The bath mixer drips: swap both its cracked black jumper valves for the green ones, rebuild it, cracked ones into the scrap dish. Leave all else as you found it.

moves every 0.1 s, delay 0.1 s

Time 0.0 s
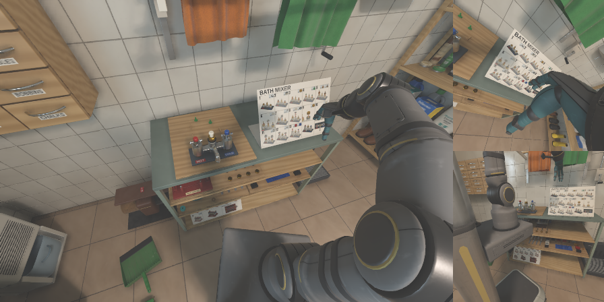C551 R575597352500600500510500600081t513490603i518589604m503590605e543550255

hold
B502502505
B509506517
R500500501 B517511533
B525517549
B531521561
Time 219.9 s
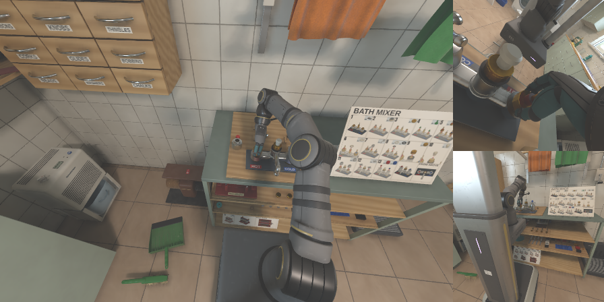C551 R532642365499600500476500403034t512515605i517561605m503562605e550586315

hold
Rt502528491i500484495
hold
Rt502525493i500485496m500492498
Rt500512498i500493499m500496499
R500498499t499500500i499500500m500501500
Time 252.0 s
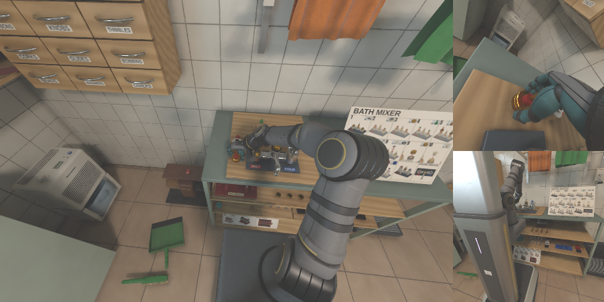C551 R509657367500600500416500555044t513510605i517568605m503567606e553564296

R505462500500505500500t500504500i500495500m500494500
R513452499500506500500t500504500i500496500
R522447498500507500500t500501500i500499500m500499500
R534450497500507500500t501508499i500495499m500497499
R542459496500507500500t500502500i500499500m500499500
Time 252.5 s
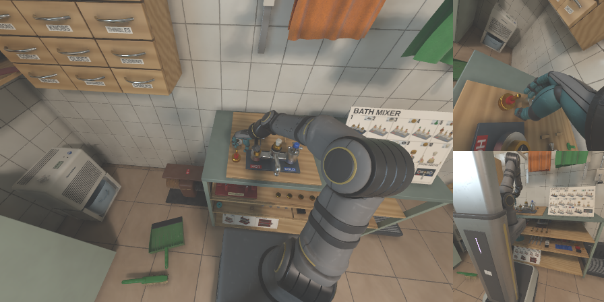C551 R514638367500600500421500562033t513516605i517562605m503561606e549557286

R545476495499506500500t500505499i500496499m500498499
R541491496499505500500t500499500i500501500m500501500
R529504497499504500500
R516511499
R506510500500501500500
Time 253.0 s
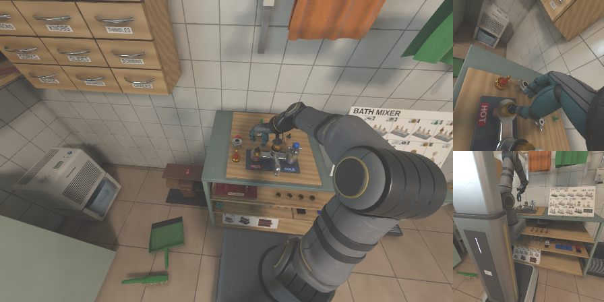C551 R531631365500600500427500568028t513519604i517560605m503560605e549553278

hold
hold
hold
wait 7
R500505500t500504500i500496500m500495500
R500510500
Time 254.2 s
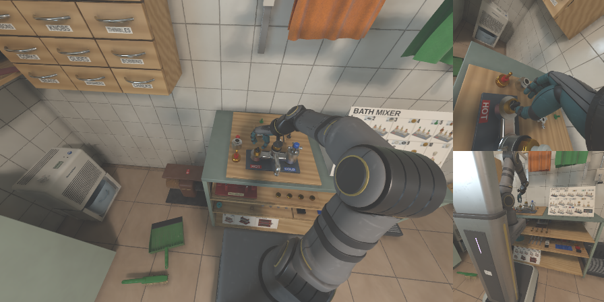C551 R531633365500600500427500569029t513519604i517560605m503561605e549554278

R500514500t500504500i500496500m500495500
R500514501t500504500i500496500m500495500
R500512501i500496500m500495500
R500509500t499503500i500496500m500495500
Rt499503500i500496500m500495500
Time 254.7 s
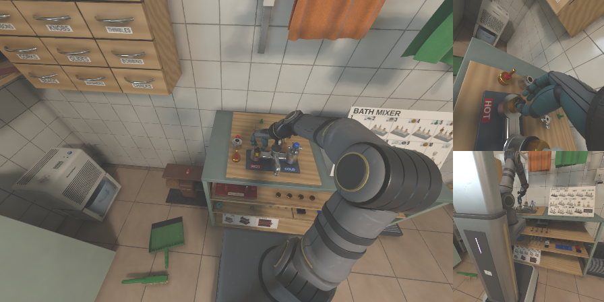C551 R531638365500600500427500569016t513524604i517554605m504553605e551555280

Rt500504500i500496500m500495500
Rt500504500i500496500m500495500
Rt500504500i500496500m500495500
Rt500504500i500496500m500495500
Rt500504500i500495500
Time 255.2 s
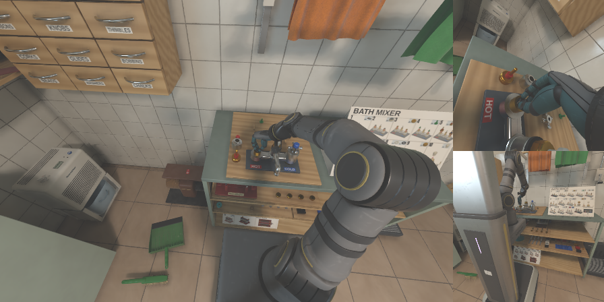C551 R531639365500600500427500569005t513529604i517548605m503546605e551555281

Rt500499500i500495500m500500499
Rt500502500i500499500m500498499
R501495500t500507497i500498498m500496498
R501488501t500507498m500497499
R500480505i500498499m500497499
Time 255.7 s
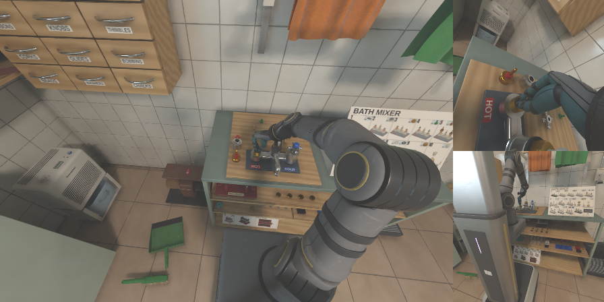C551 R531639365500600500427500569001t513530605i518544605m503544605e551555281

R499477512
R498481527t500504499
R497491541
R496503553
R496512557m501497499
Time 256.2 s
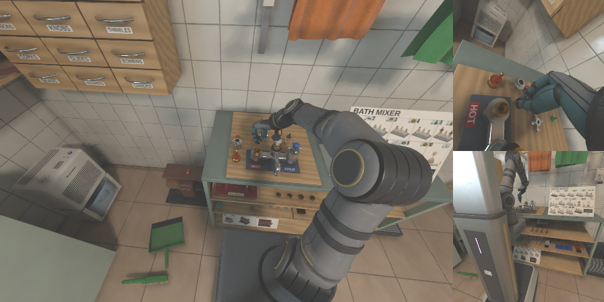C550 R531631373500600500427500568000t514532604i518545605m503543606e552557285

R496519557t499505499i500497499
R496525554
R496529548501500500500m500496498
R496531542
R497531532
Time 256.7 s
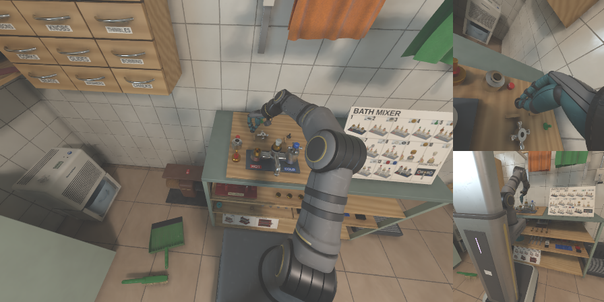C551 R529639397500600499427501568000t514532605i518544605m503543606e553574306

R498531524
R499528515
R500525509
R500518504
R500513501t499503499i499499500m501497499
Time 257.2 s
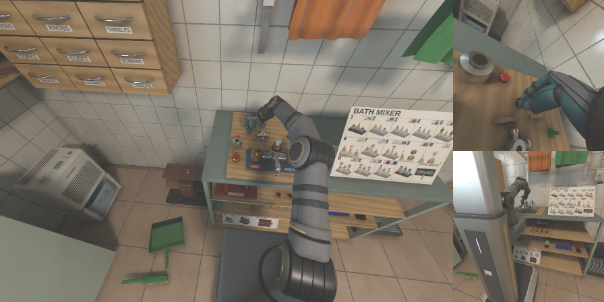C551 R528653408500600499427501568000t514532605i518544605m503543606e551589316

R500507500
hold
Ri500498499
hold
hold
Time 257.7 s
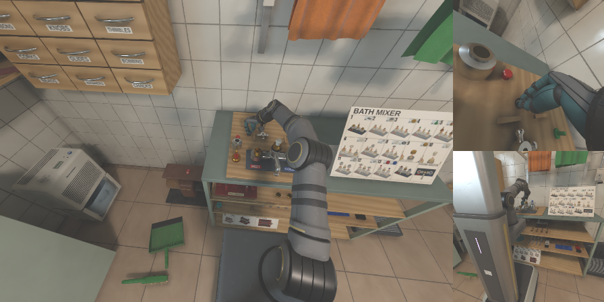C551 R528656408500600500427500568000t514531605i517544605m504543606e551590317

Rt500502499i500499500m500499499
Rt499500500i499500500m499500500
Rt500499500i500501500m500501500
Rt500498500i500502500m500502500
Rt500498500i500503500m500503500
Rt500497500i500503500m500504500
Rt499492500i500509500m501512500
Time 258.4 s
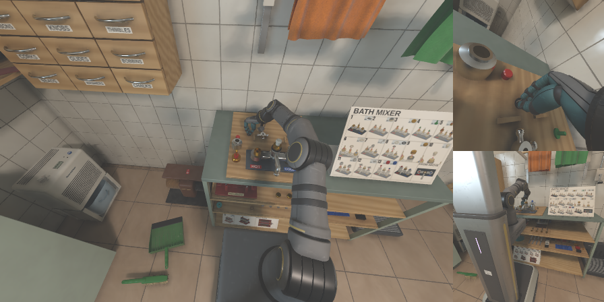C551 R528656408500600500427500568005t514529605i517547605m503545606e551590317

Rt499494500m500510499
hold
hold
hold
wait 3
R502493500t500495500i500505500m500505500
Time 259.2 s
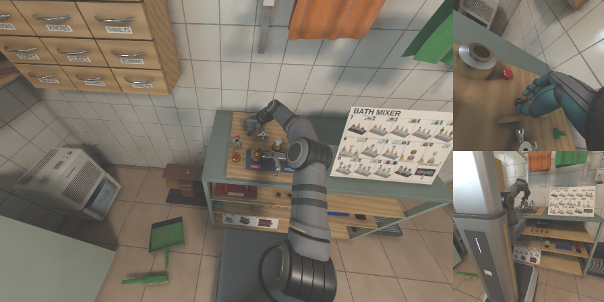C551 R528656408500600500427500568020t513523605i518555605m503556605e551590317

R505486500500501500500
R516478500500503500500
R527476500500505500500
R538482501500506500500
R541491501500506500500
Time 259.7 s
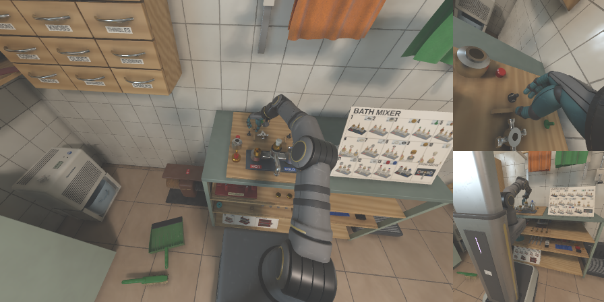C551 R534649408500600500430500571030t513518605i518560605m503561605e553588315

R533502501500504500500
R521507500500503500500
R510507500
R504503500
hold
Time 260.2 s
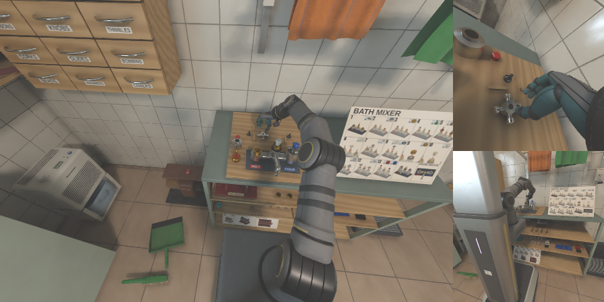C551 R545650408500600500434500575030t513518605i518560605m503561605e557589314

hold
hold
B504500500
B517500500
B533500500
B546500500
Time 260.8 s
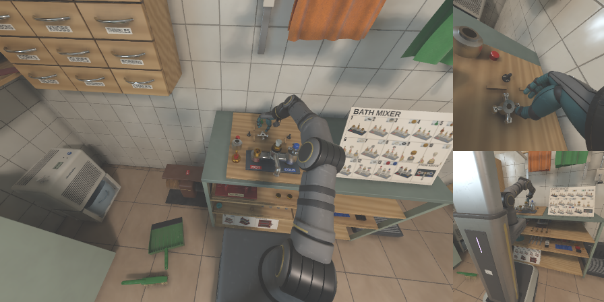C550 R545649409500600500434500575030t513518605i518560605m503561605e557589316

B549500499
B544500499
B531500499
hold
hold
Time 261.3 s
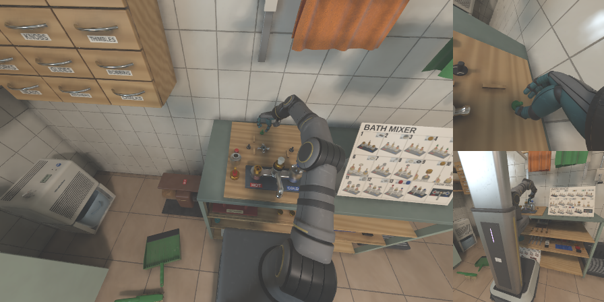C551 R545650408500600500434500575030t513518605i518560605m503561605e557589313

hold
hold
hold
hold
R500500500t500503500
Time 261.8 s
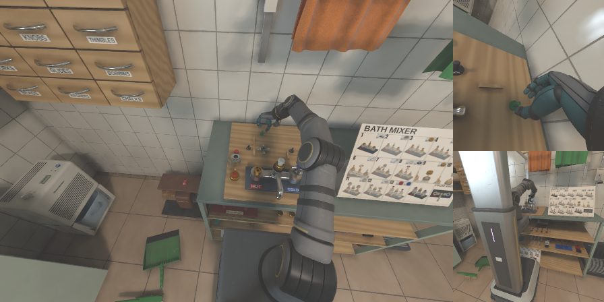C551 R545650409500600500434500575030t513518605i518560605m503561605e557589314

R500504500t500507500i500495500m500495500
R500508500
R500512499t500506500i500495500m500495500
R500513499t500505500i500495500m500495500
R500512500t500505500i500495500m500495500
R500509500t500505500i500495500m500495500
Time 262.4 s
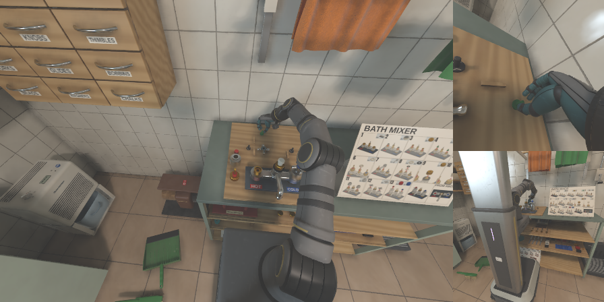C551 R545654408500600500434500575016t513526605i518554605m503555605e557590315

R500505500t500505500i500495500m500495500
Rt500505500i500495500m500495500
Rt500506500i500494500m500495500
Rt500505500i500494500m500495500
Rt500503498i500498499m500499499
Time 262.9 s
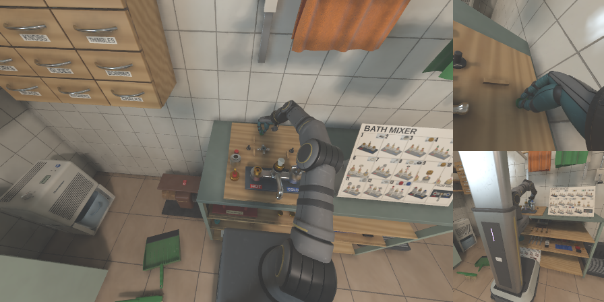C551 R545656409500600500434500575002t513533605i518547606m503548606e558591315

Rt500507497i500497498m500498498
Rt500511495i500496497m500497497
Rt500511496m501496498
R501498500t500509497m501495498
R500493499t499507498i499497499
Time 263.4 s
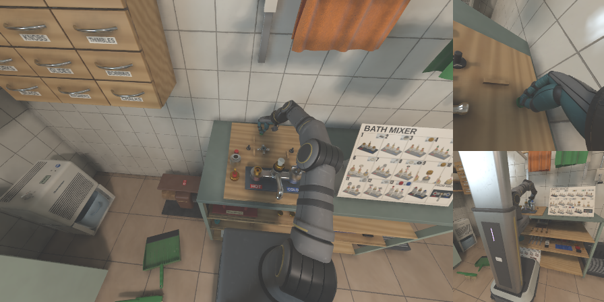C551 R545656409500600500434500575000t514536604i518543604m503548605e558591315

R500486497
R497475490m500494497
R495466482
R491460469
R487461458
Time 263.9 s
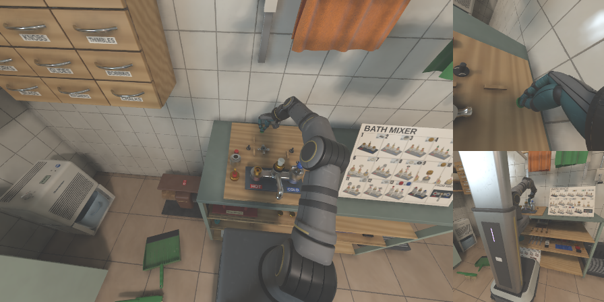C551 R544649406500600500434500575000t513536604i517543604m503548605e558584312

R484465448
R482471443
R482478440
R482485441
R484493446
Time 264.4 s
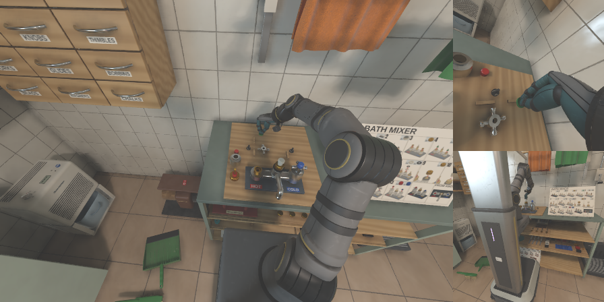C551 R537634384500600501434500575000t513536604i517543604m503548605e555562292

R486499454
R490505467
R494508480
R498507491
R500503497
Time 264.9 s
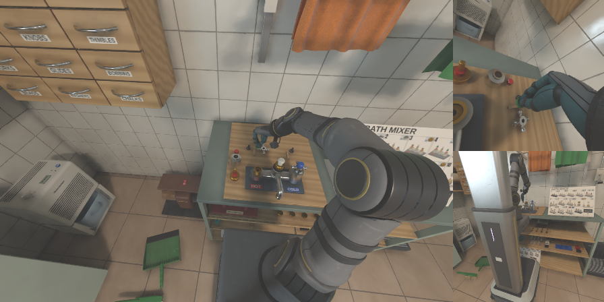C551 R531634365500600500434500575000t513536604i517543604m503548605e549553277

hold
hold
hold
B496500500
B483500500
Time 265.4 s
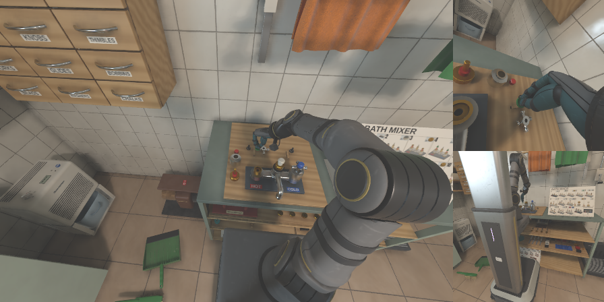C551 R531635364500600500434500575000t513536604i517543604m503548605e548553276

B467500500
B455500501
B452500501
B458500501
B472500500
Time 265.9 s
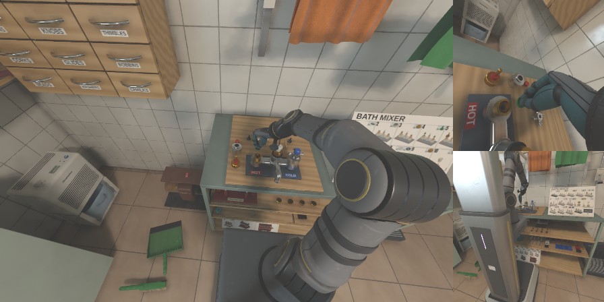C550 R531634364500600500434500575000t513536604i517543604m503548605e549553279

hold
hold
hold
hold
hold
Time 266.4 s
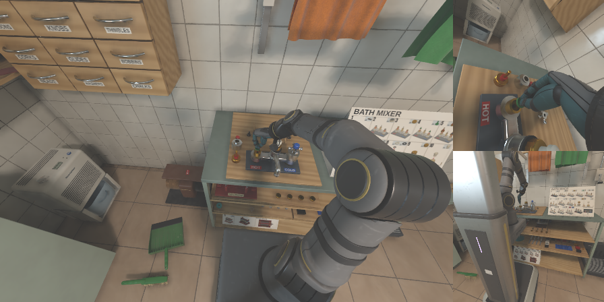C551 R531635364500600500434500575000t513536604i517543604m503548605e548553276

hold
R501500501
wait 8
R501503500
R502505499500499500500
R502507499500495500500
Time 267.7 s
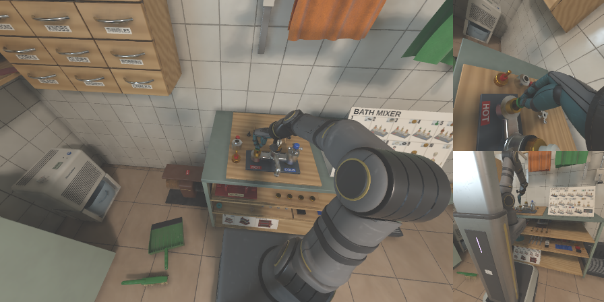C551 R531635364500600500434500575000t513536604i517543604m503548605e549553277

R502507498500490500500
R501507499500486500500i500495498m501493497
R501507500500485500500
R501506500500487501500
R501504500500490501500
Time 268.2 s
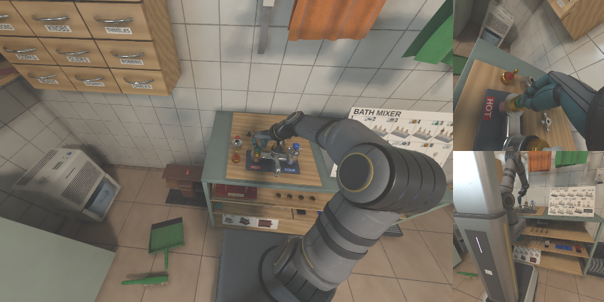C551 R531638364500600500422500563000t513535604i518543604m503548605e552555280

R501502500500494500500
hold
hold
hold
Rt500504498i500498499m500497498
Rt500501500i500499500m500499500
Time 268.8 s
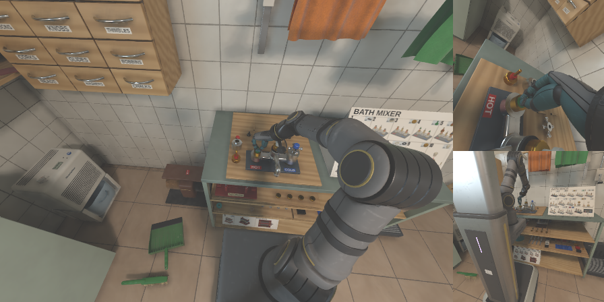C551 R532639364500600500418500557000t513535604i518543604m503548605e554556282

Rt500499500i500501500m500501500
Rt500499500i500502500m500502500
Rt500498500i500503500m500502500
Rt500497500i500504500m500503500
Rt500490500i500511501m500509500
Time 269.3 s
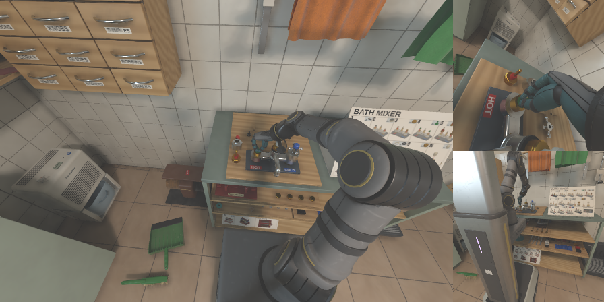C551 R532639364500600500418500557001t513533605i518544604m503550605e554556282

Ri500513501m501510499
Ri500509501m501506500
Ri500503500m500499500
Rm500496500
hold
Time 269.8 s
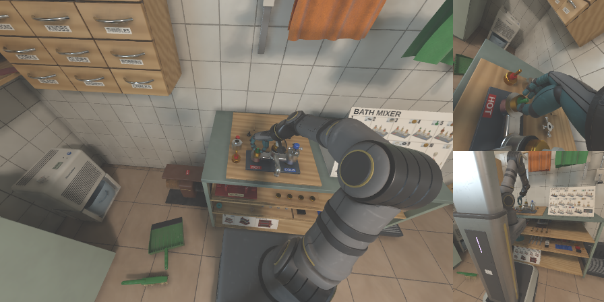C551 R532639364500600500418500557021t513524605i518556605m504559605e554556282

hold
R500494500t500493500i500505500m500506500
R499488500t500488500i500511500m500512500
R492481501t500484500i500516500m500516500
R483481503500499500500
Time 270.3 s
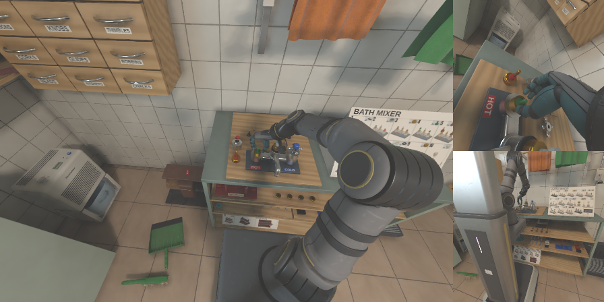C551 R531637364500600500418500557030t513518605i518561605m503561605e553556281

R469490505
R458504506
R454520506500499501500
R457530506500499501500
R468534504
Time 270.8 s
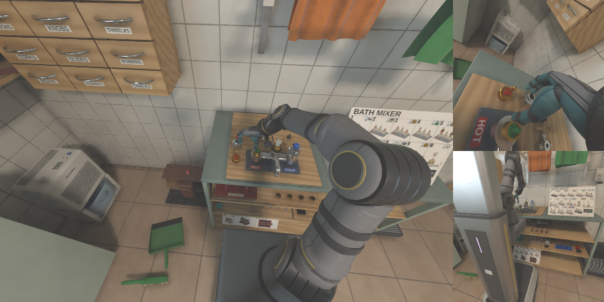C551 R518636366500600500417500556053t513507605i518573605m503573605e550556283

R479533503500499500500
R489527501
R496520501
R499511500
hold
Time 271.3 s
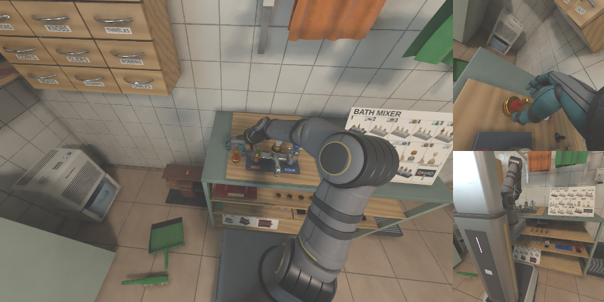C551 R508649367500600500416500555054t513506605i518573605m503573605e551561292

hold
hold
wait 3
R501505500
R501511500
R501516500
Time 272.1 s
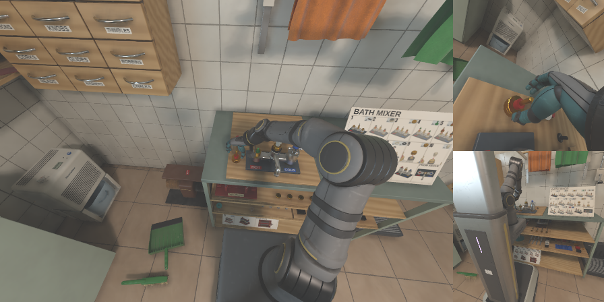C551 R508651367500600500416500555054t513506605i518573605m503573605e551561293

R501517500
R501515500
R501511499
R501506500
hold
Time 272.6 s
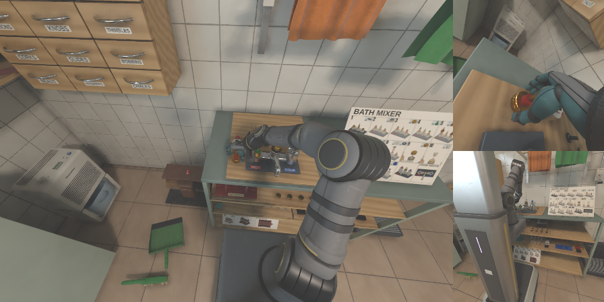C551 R508657367500600500416500555054t513506605i518573605m503573605e553564296

R500501500
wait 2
Rt500504500i500496500m500497500
Rt500509500i500490500m500492500
Rt500512500i500487500m500488500
Rt500511500i500488500m500488500
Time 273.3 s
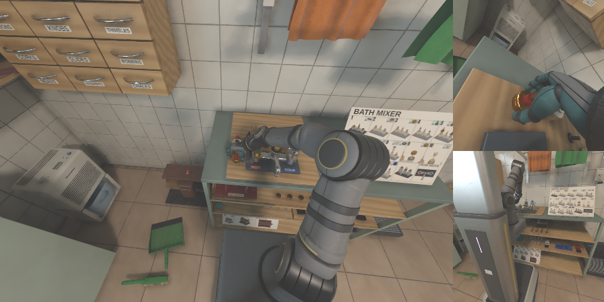C551 R508658367500600500416500555047t513510605i518569605m504570605e553564296

Rt500500499i499500500m500501500
Rt501510498i499495499m500501499
Rt501521495i499488497m500497498
Rt502526493i499484496m500493498
Rt502524494
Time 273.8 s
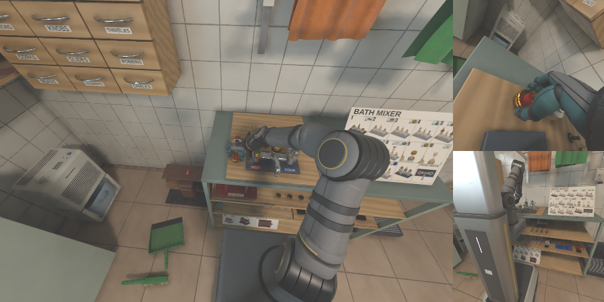C551 R508658367500600500416500555035t513516604i518563605m503564605e553564296

R500498500t503526493i500480495m500490498
R501494500500501500500i500480495
R501487500m501491498
R504477500500503500500t503527492m501492498
R507468500500504500500
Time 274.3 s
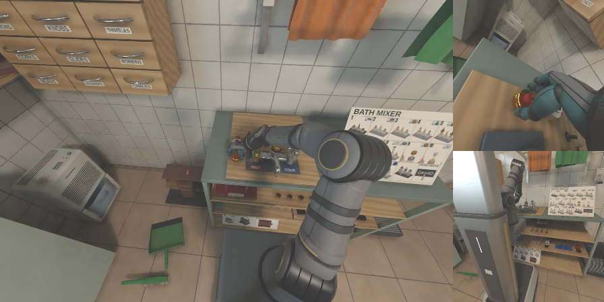C551 R508656367500600500417500556034t513516604i518562605m503562605e553563295

R514458499500505500500
R521452498500506500500
R529451497500506500500
R535455497500507500500
R538465497500506500500
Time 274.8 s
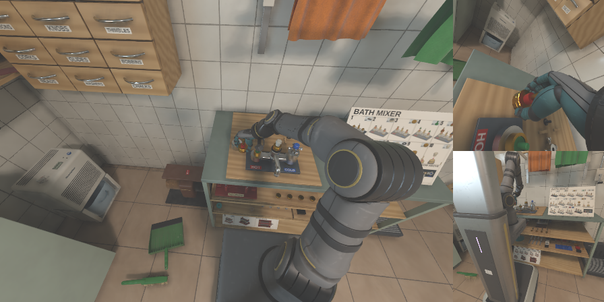C551 R517637366500600500422500562034t513516604i519562605m504562605e549556284

R538475497500506500500
R531492498499504500500
R523505498499503500500
R513513499500502500500
R506513500500501500500
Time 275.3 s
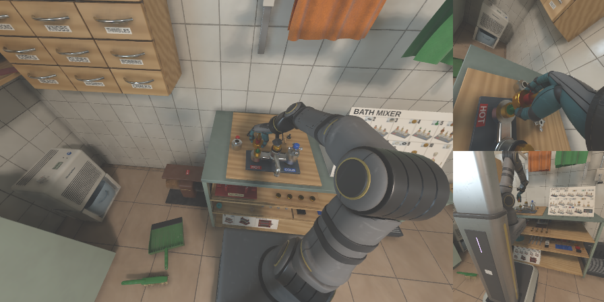C551 R530631365500600500427500568034t513516604i519562605m504562605e549553277

R502509500
hold
hold
R500499500
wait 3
R501503500
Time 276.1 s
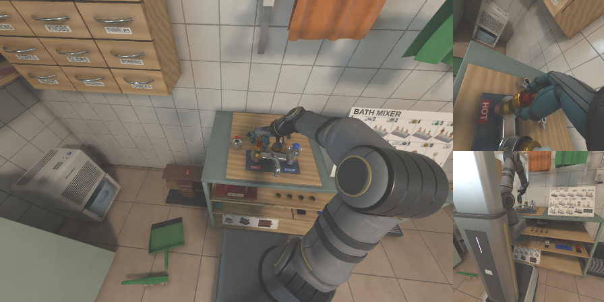C551 R531634365500600500427500568034t513516604i519562605m504562605e550554278

R501506500501499500500
R501509500501496500500
R501509500501490500500
R501508500500480500500
R501506500500471500500
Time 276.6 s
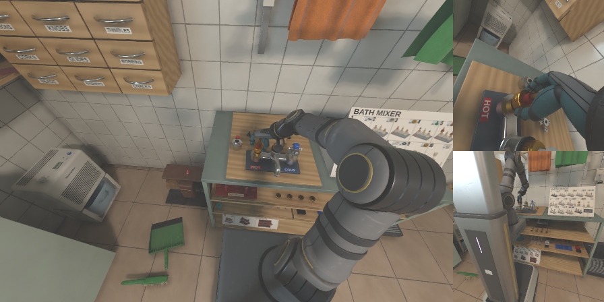C551 R531637365500600501422499563034t513516604i519562605m504562605e552555280

R501505500500463500500
R501504500500459500500
R501503501500456500500t504527492
R501503501500456500500
R501503500499456500500
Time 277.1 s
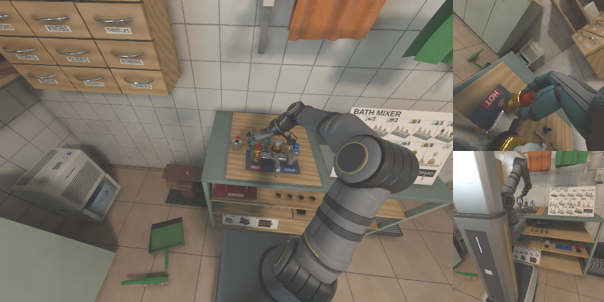C551 R531639365500600501400499508034t513516604i519562605m504562605e559563291

R500503500499456500500
R500503500500457500500
R500503500500461500500
R500502500500474500500
hold
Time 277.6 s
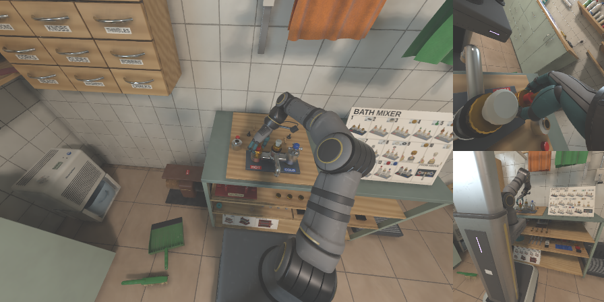C551 R531641364499600500416499445034t514516605i518562605m504562605e560575305

hold
hold
R500500500
R500501500500502499500
R500501500500513499500
R500501500500527499500
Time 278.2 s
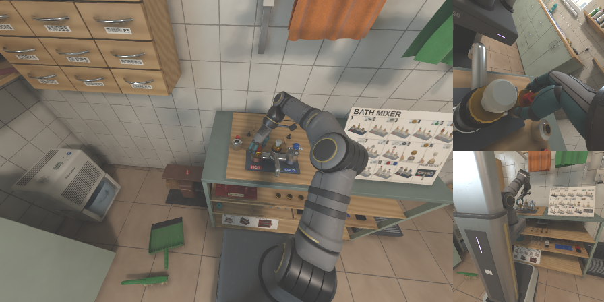C551 R531641365500600500419500442034t514516605i519562605m504562605e559577307

R500501500500544500500
R500501500500555500500
R500501500500561501500
R500501500500563501500
R500501500500564500500
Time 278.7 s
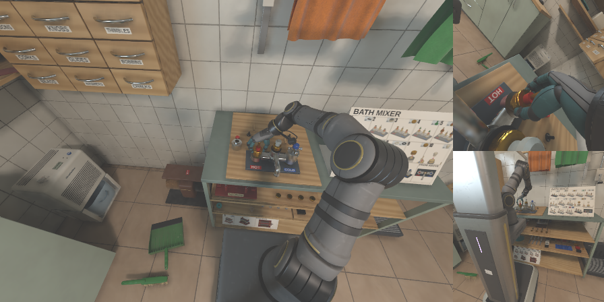C551 R531641365500600500401500512034t514515605i519562605m504562605e561566295

R500501500500564500500
R500501500500564500500
R500501500500561500500
R500501500500551500500
R500501500500540500500
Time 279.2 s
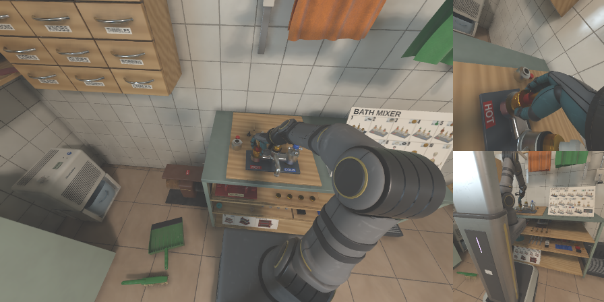C550 R531641365500600500455500589034t513516605i519562605m504562605e548553278

R500501500500532500500
R500501500500530500500
R499501500500529500500e479499497
R499501500499530500500
R499501500499531499500
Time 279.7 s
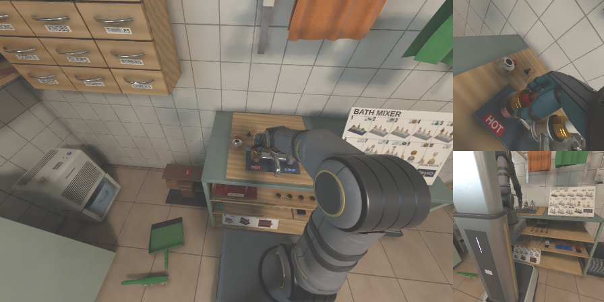C551 R531641365499600500504500600034t513516604i519562605m504562605e539551273

R500500501499532498500e481502504
R501500501500538498500
R501500501500549498500
R501500501500558498500
R501500501499563498500
